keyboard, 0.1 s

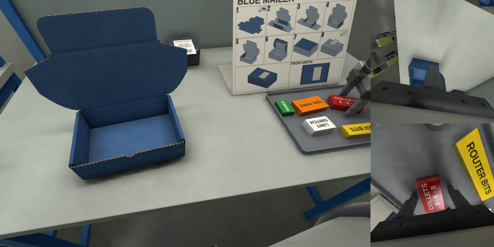R 527 416 436, 0 100 0, -25 0 -97, 74. L -431 233 242, 34 94 9, -26 0 97, 0. Base. Head -18 50. Camera 436, 0 77 64, 100 0 0

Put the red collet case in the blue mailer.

R> x40
